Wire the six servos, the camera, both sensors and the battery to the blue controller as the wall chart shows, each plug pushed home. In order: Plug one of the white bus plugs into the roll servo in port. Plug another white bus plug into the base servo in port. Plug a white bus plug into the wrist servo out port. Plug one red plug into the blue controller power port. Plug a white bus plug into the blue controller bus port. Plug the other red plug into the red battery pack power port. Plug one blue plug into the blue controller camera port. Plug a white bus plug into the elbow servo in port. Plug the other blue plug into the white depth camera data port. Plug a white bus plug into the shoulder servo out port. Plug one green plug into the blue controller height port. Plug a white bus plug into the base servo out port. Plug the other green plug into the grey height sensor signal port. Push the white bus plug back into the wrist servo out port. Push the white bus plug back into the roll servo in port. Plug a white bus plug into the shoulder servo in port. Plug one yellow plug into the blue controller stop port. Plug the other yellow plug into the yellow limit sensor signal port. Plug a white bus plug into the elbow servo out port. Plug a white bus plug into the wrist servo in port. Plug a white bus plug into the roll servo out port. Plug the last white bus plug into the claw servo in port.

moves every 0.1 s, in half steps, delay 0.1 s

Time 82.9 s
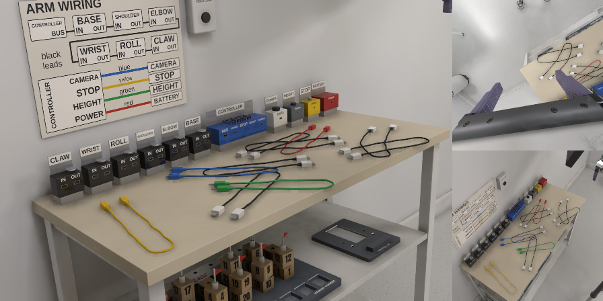C517 R648525602500600500409500458110e713486543

hold
R500504500
R500512500e500510500
R500522500e500522500
R500532500e500534500
R500540500e500540500
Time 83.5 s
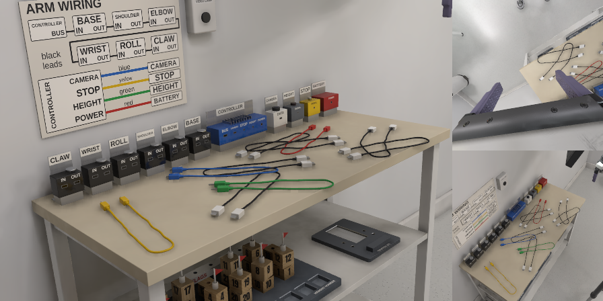C517 R648528602500600500409500458110e714488543

R500548500e502546500
R500550500e502546500
R500546500e500544500
R500544500e500544500
R500542500e500544500
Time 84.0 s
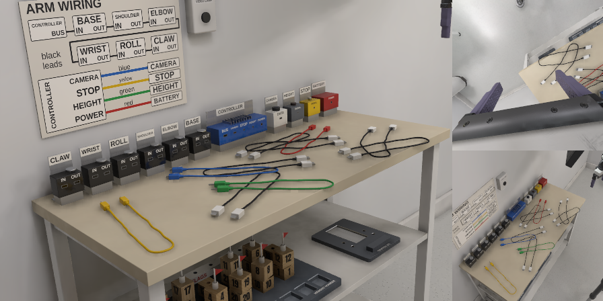C517 R648541602500600500409500458110e714500543

R500542500e500544500
R500542500e500542500
R500544500e500542500
R500544500e500542500
R500542500e500542500
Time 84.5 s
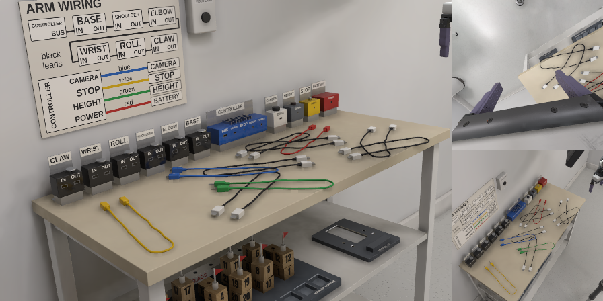C517 R648553602500600500409500458110e714512543

R500538500e500540500
R500538500e500540500
R500542500e500542500
R500542500e500542500
R500540500e500540500
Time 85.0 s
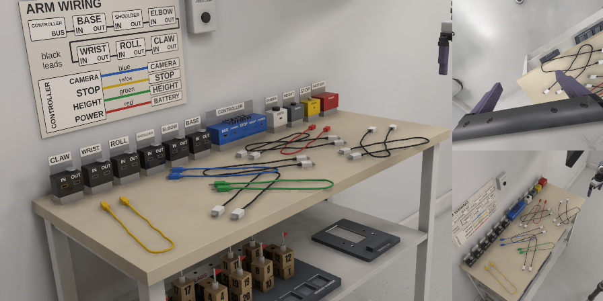C517 R648565602500600500409500458110e714524543

R500538500e500538500
R500538500e500538500
R500536500e500538500
R500528500e498534500
R500516500e498522499
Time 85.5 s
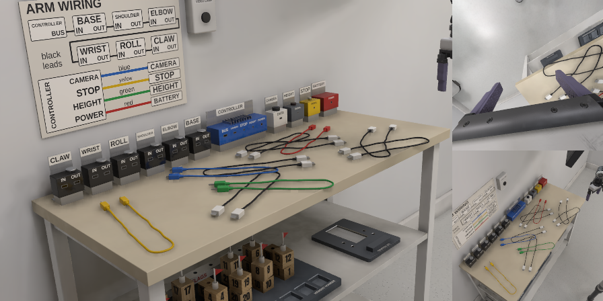C517 R648575602500600500409500458110e714534543

R500506500
hold
hold
hold
hold
B501501501
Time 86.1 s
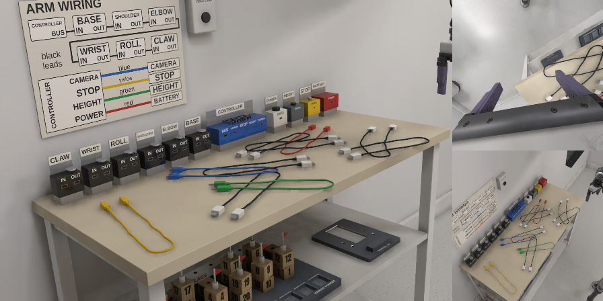C517 R648576602500600500409500458110e713537543

B507506510
B518514525
B530524540
B538531551
B543536558
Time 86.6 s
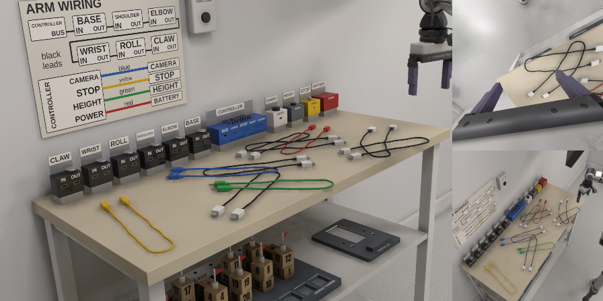C517 R623576605500600500413500450110e699537550

R500500500 B544537560
B541535556
B534529548
B525521536
B514511520
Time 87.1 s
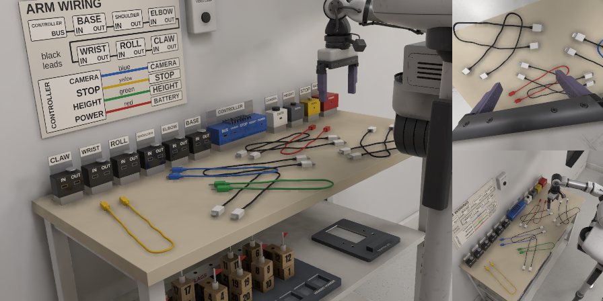C517 R565576603500600500425500434110e648537565

hold
hold
hold
hold
hold
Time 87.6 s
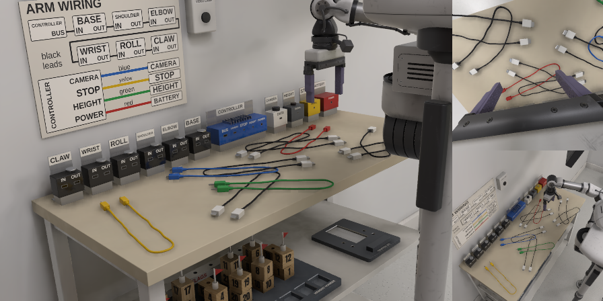C517 R560576602500600500426500432110e640537566

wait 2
R497500497499500502500
R490502492497502505500
R484504485494504508500e500500500
R476504479490504511500e501496498
R471502472487506515500e501498498
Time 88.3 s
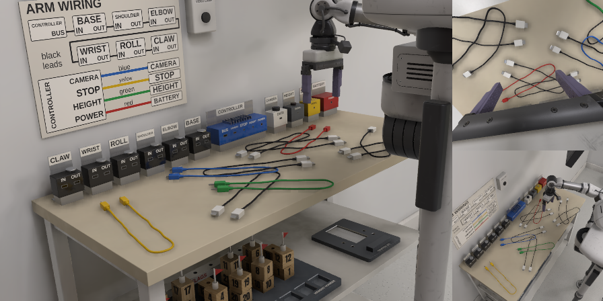C517 R557577600496600497425495434110e640538567

R463500466484508518500e503502497
R455498459480512521500e504504499
R449494453477514524500e504504499
R446490447471516525500e505504497
R441482444466520529500e505506497
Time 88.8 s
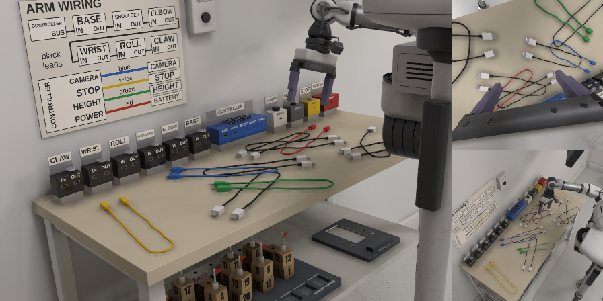C517 R545576589476595480423469445110e641538566

R438472441462522530500e507506496
R436462439458526529500e508506498
R434452440451530528500e508508498
R435442444445532528500e507508496
R437430451439534527500e509508496
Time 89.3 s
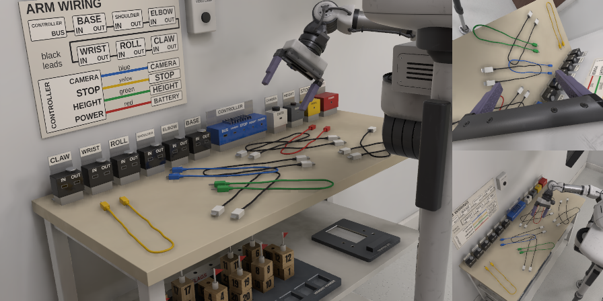C517 R528566572446572456426434484110e643538565

R440420463434536524500e509508496
R442414475427538522500e509508496
R448412490422540519500e511510495
R455412509417542514500e511510495
R461418526410542511500e511508493
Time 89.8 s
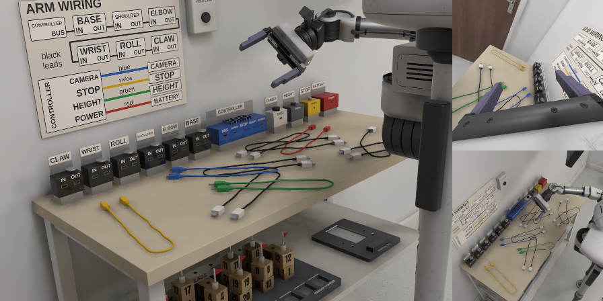C517 R513544565418525448446436554110e645540564

R467428543405542508500e511510493
R473442558402540505500e509512496
R481460573400538502500e510514498
R489482581396538496500e511512495
R495506583394536495500e511510493
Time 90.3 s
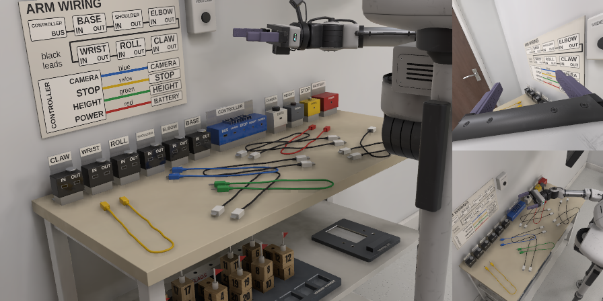C517 R505528580403488479478510597110e647541562

R496532579393536491500e507508496
R489562566397536484500e499504502
R474584539413532474500e485494514
R458598506439526461500e465484527
R450596479466520453500e448472533
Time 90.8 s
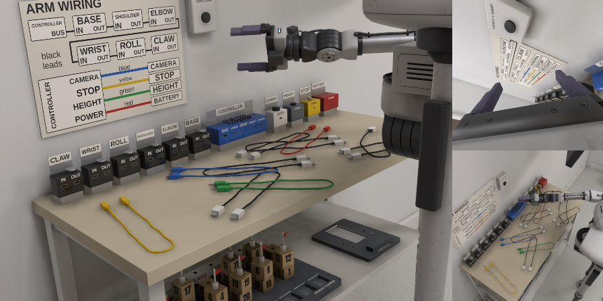C517 R500543595402505518514584553110e647541563

R454590462485514448500e438466533
R466582455494510448500e435464530
R483574463492512450500e439468527
R500564482485520454500e443480526
R514554499474528461500e451496526
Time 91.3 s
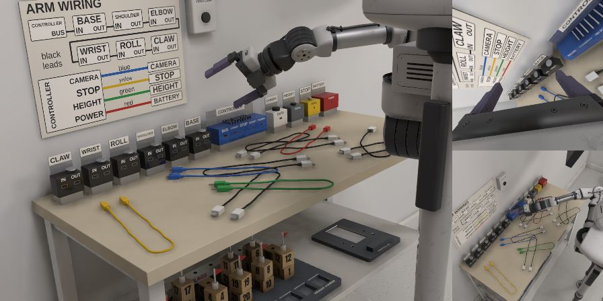C517 R491566586419552527558573536110e631534571

R524546513463536468500e461510528
R532542521455542474500e467520526
R537540518451544477500e473526525
R540536511451542477500e475530525
R540530503455538476500e477528522
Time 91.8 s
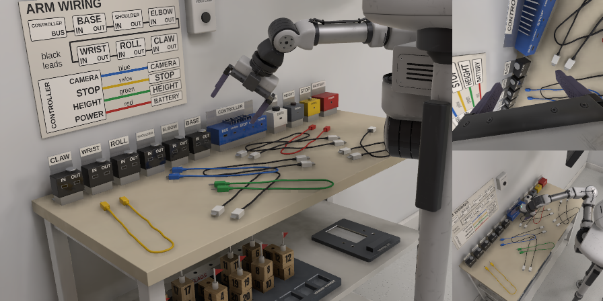C517 R499578590447581524581557484110e621537578

R538526495457534475500e476526520
R536522489461528476500e478524518
R534518486466524477500e479522515
R529512485468520479500e480520513
R527508485473518480500e482516511
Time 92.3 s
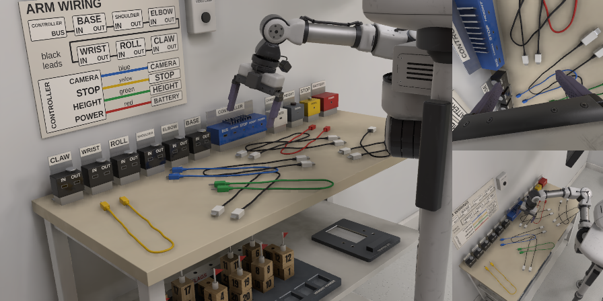C517 R509584588471596503580525445110e615545584

R523506486477514483500e484516510
R520504487482510486500e490516509
R514502490487508487500e489510507
R511500493489504490500e491506504
R507500496492502494500e495506503
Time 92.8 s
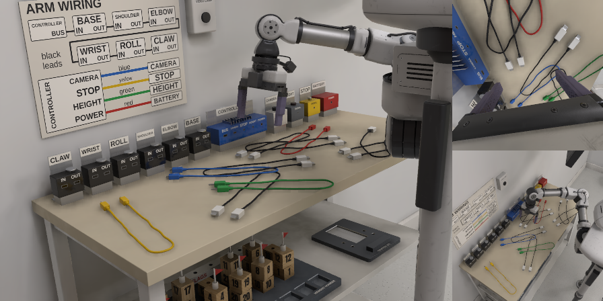C517 R515585584485598487575503434110e612549586

R503500497
hold
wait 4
R502500501
hold
hold
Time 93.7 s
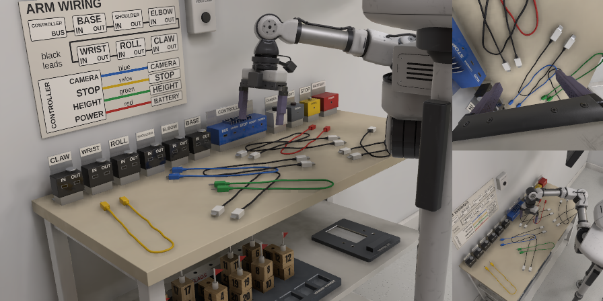C517 R516585584487598485575500433110e611549586

hold
R493518506500500500460
R488536511500500500460
R483550516500500500460
R484552518500500502460e491520506
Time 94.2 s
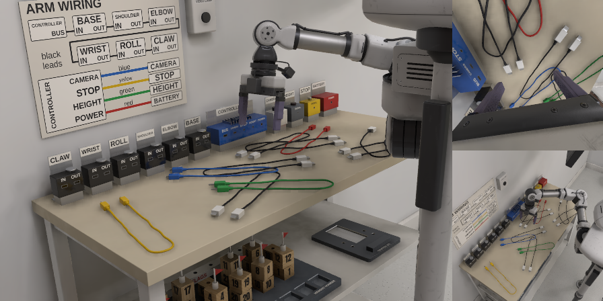C517 R514590586487598485575500433095e610552587

R487546513500500502460e495514503
R492532510500502500460e493512504
R497516505500500500470e497510503
R499506502
hold
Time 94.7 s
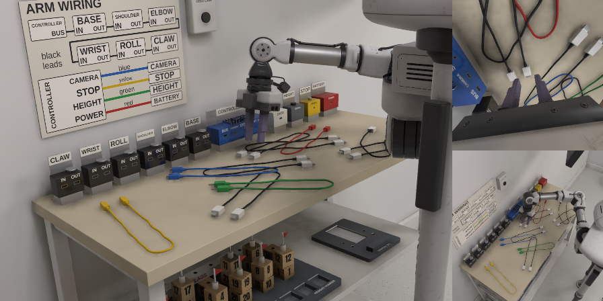C517 R511599588487598485575500433029e608556589

hold
hold
R500516500500502500500
R500534500
R500542498500502500500
R500542498
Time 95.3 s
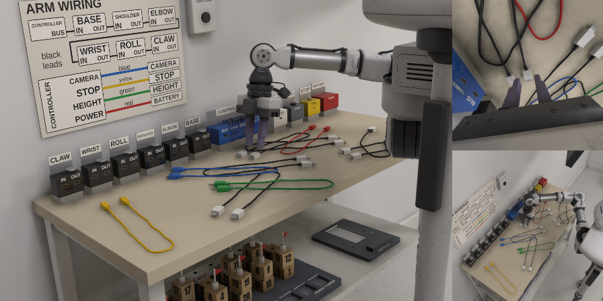C517 R511604589486598485574500433029e609559589

R500534500500502500500
R500524502
R500512500e502500500
hold
hold
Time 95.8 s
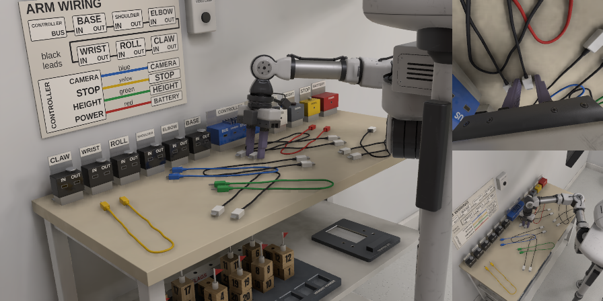C517 R511610588486598485573500432029e609562589

R500506500500500500472
hold
hold
hold
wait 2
R500502500
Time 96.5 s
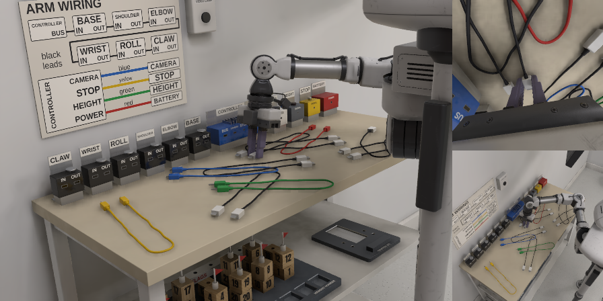C517 R511610588486598485573500432017e609562589

R502478501500506500500
R512452507500516500500
R534442523500536500500e537462483
R556450538500554500500e559460473
R569470545500564500500e571474469
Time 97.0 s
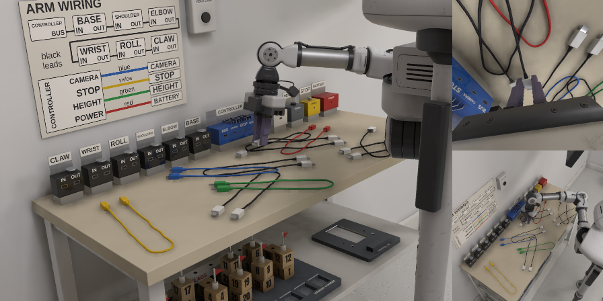C517 R516601592483598489558500419017e613557587

R571490549500570500500e572486466
R569500547500572500500e567484463
R566500544500572500500e557480464
R561500541500572500500e549480465
R559500541500572500500e541480467
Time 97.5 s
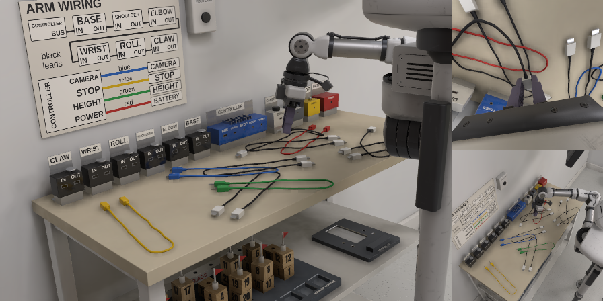C517 R535598605479598501495500400017e632551578

R557500540500570500500e536478469
R556500538500570500500e530476470
R555500538502572500500e524474472
R554500536500572500500e519476475
R554500536500572500500e515476478
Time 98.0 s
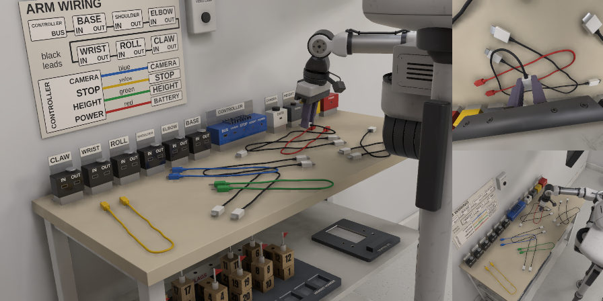C517 R550598616485598514433500426017e641545570

R554500536502572500500
R554500536502572500500e509504494
R556500538500572500500e509510496
R556500538500572500500e503494495
R556498538502572500500e499488496
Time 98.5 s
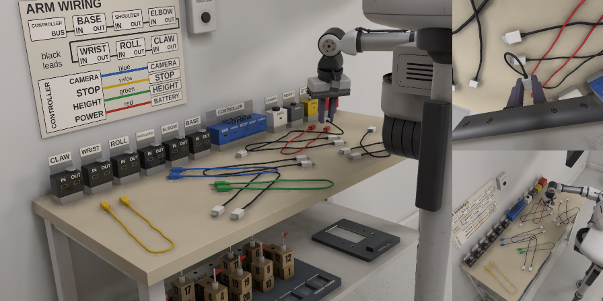C517 R565598626497598521401500485017e644543566

R557498540502572500500e499514506
R559500541500572500500
R562502543500572500500
R567500546501572498500
R571504549502572500500e489494507
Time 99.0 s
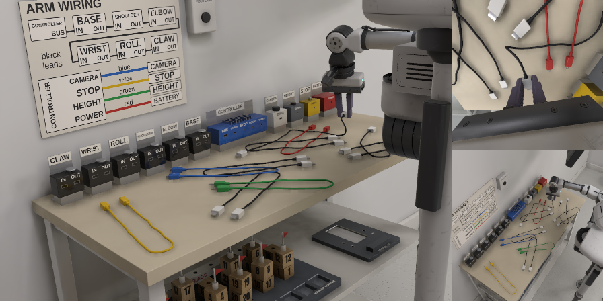C517 R582598638511598518414500552017e644544567

R574512550502568500500e490498509
R561530541502558500500e491512513
R544550528501546498500e493524514
R522550515500526498500e497524511
R508536506e501514504
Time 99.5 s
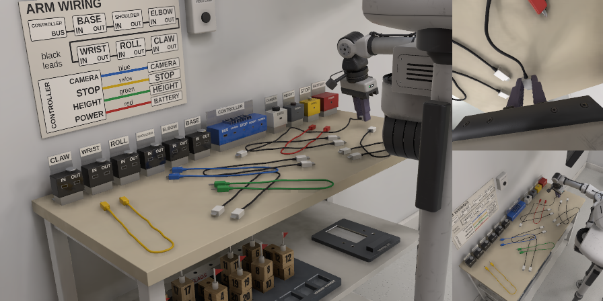C517 R597606648520597510454500589017e641546570

R500520502
hold
hold
hold
R500500500500500502510
R500500500500500500507
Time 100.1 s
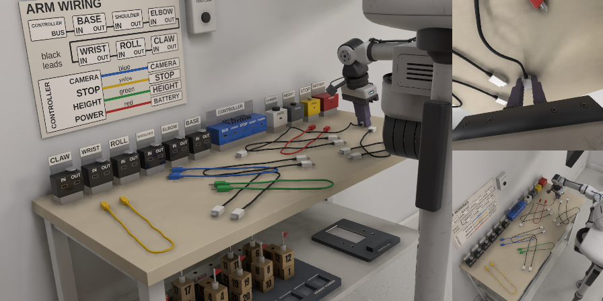C517 R598610649520597510454500589017e641548571

R500500500500500500500
hold
hold
hold
R500492498
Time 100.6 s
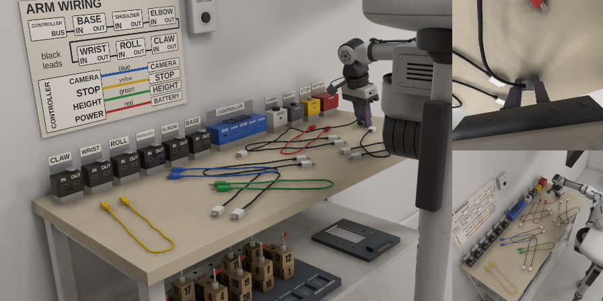C517 R598610649519598510454500589024e641549571

R500476498
R498462500500498500500
R490456500500492500500
R469456499500484500500
R442460500500478500500
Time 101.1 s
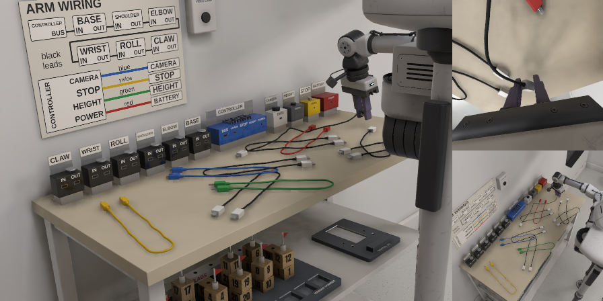C517 R597603649519598511452500588024e640546570

R422470500498470500500e465484519
R412480501498466500500e459488524
R410488501499464502500e459496526
R408492502499464502500e457502527
R412500503500468502500e455504527
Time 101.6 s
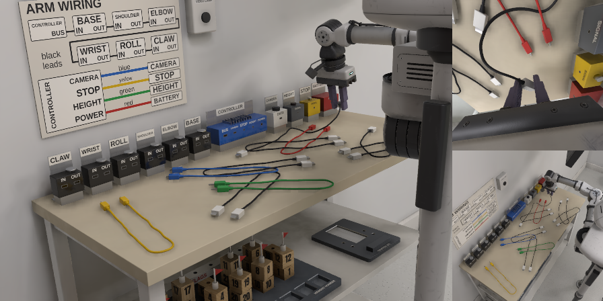C517 R576595649515598514429500571024e631543576

R420510501500476500500
R440518500500484500500
R467526500500490502500
R488524501
R496512501
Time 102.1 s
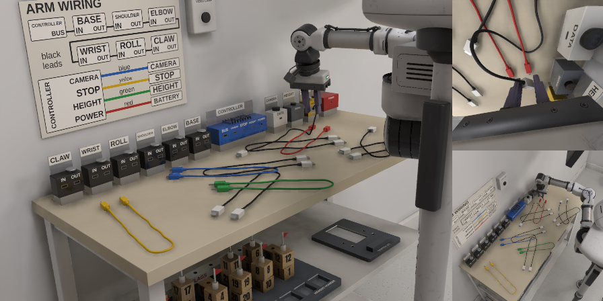C517 R558599649511598517416500555024e622545581

hold
hold
hold
hold
hold
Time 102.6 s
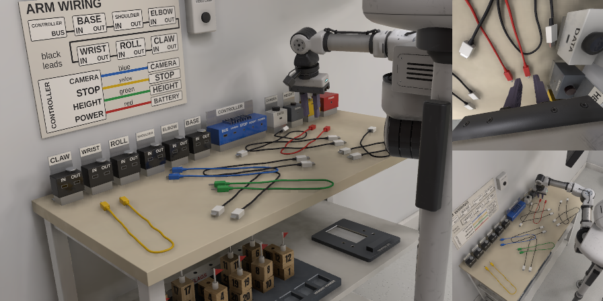C517 R557600649510598517416499555024e622546582

hold
hold
hold
hold
hold
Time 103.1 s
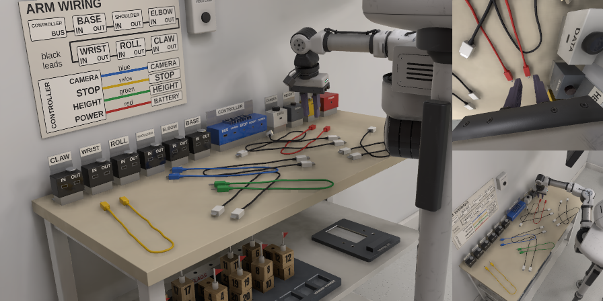C517 R557600649510598517416499555024e622546582

R500526500494502501500
R500550500491502504500
R500552500493502504500e501524506
R500538500
R500520498
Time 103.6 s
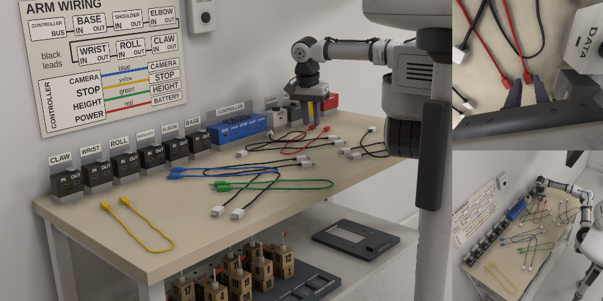C517 R557608649509599512417500556024e622551583

R500508500
R500504500
hold
R500504500500500500476
hold
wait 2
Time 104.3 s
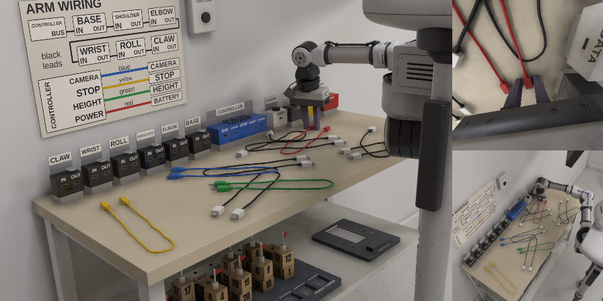C517 R557610648508599512417500556024e622552583

hold
hold
R502500500500498500500
R501478496500490500500
R500452490500478500500
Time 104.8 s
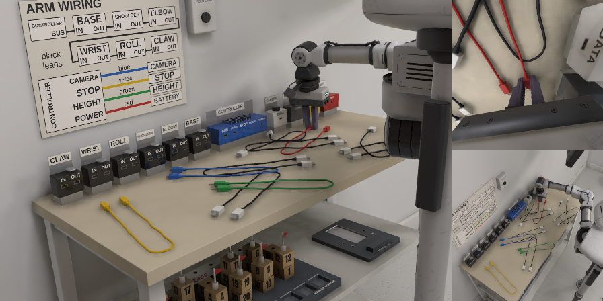C517 R557610649508599512417500556013e622552583

R500444475500456500500e521472483
R501454461500436500500
R501472452498428500500
R500486451498428499500e540504478
R501496452500428500500e538506478
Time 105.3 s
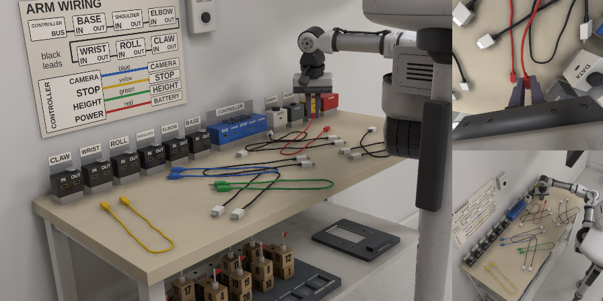C517 R557599641502599515401500513013e629548578

R501498452500428500500e537514481
R501500454498428500500e533520484
R502502458498428500500e529520485
R501502461498428500500e525518486
R501500461500428500500
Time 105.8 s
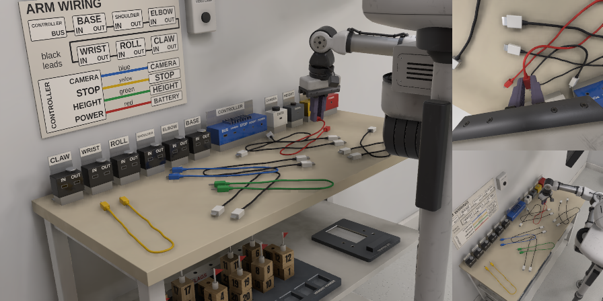C517 R558598628492599513415500447013e639552573

R501500461500428500500
R501500461500428500500
R499500461500428500500e509518496
R501500463500428498500e507514496
R502500465498428499500e506518499
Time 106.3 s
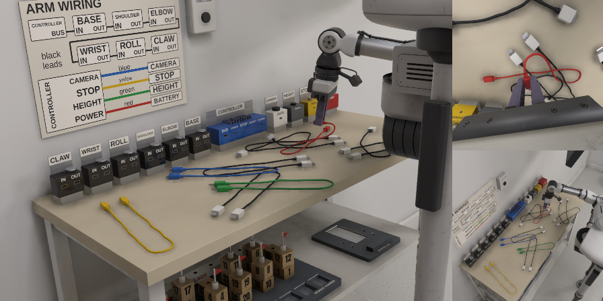C517 R558598617485599505468500405013e644558571

R501502463498426500500e506520499
R501500463500426500500e500518502
R499500463500428500500e497518505
R499500463500428500500e497518505
R501500463500428500500e498496500
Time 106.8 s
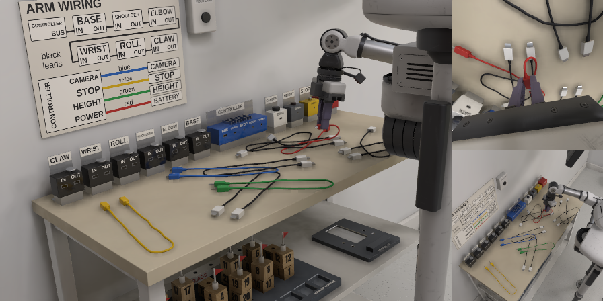C517 R559598607486599495536500407013e645563571

R501500463498428500500e498478499
R501500463498428500500e499470496
R501500463500428500500e499472496
R501500463500428500500e498480499
R501500461500428500500e497472497
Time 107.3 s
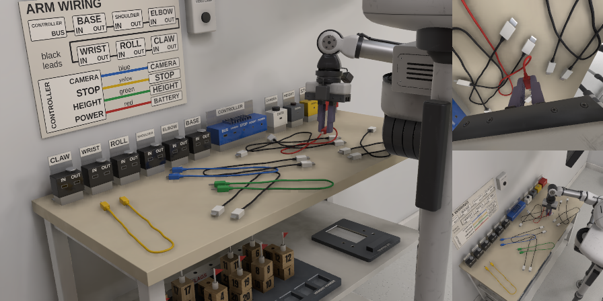C517 R559598597492599487587500451013e645559570

R500500459498428500500e496478499
R500498459498428500500e495472497
R500500459500428500500e494480499
R501500454500428500500e495476497
R501502452498428500500e497474495
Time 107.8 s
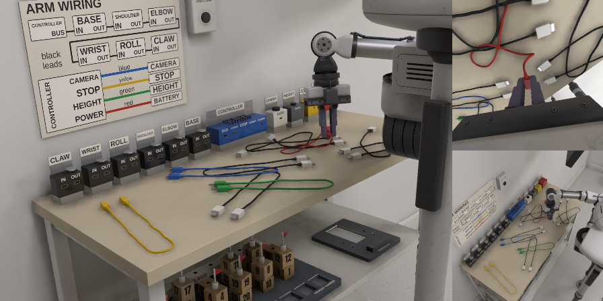C517 R559598586503599485598500518013e644552569

R502506450498428500500e496494501
R500514451498428500500e496510507
R499532455500430500500e497496503
R502548465500436500500e497500503
R501546479498460500500e499516506
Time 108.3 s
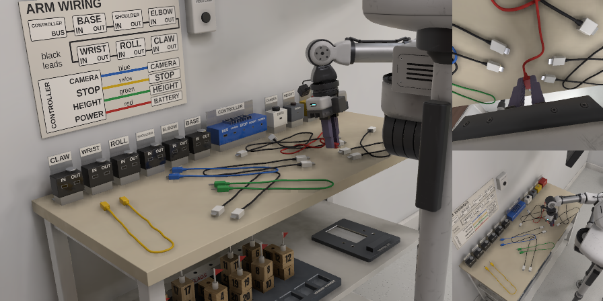C517 R560602572512599490565500576013e643549570

R500536492e501520506
R500520498e500510502
R500506500
hold
hold
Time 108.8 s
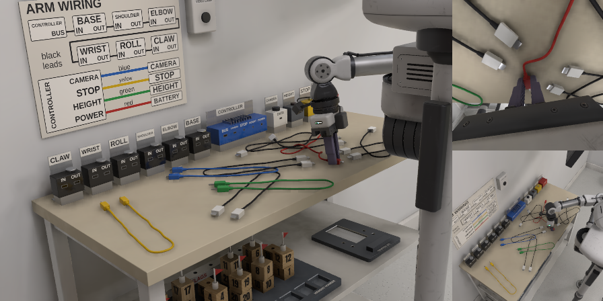C517 R560610569513599492550501586013e643552571

R501474504502510500500
R501450512502524500500
R500448527500546500500e504462485
R500458541498564500500e504466485
R501474547500570500500e504472485
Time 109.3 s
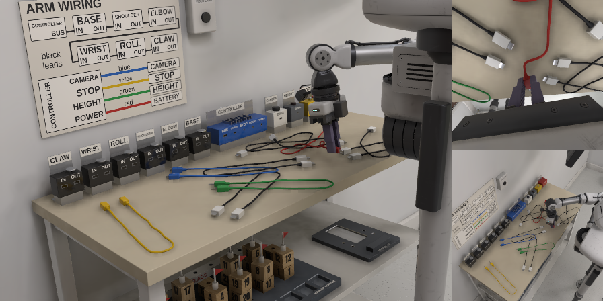C517 R560602573512599490566500575013e643547568

R500490549500572500500e503476487
R500496549500574500500e503480489
R501498547502574500500e503484489
R501500545502572500500
R500500543500572500500e506514501
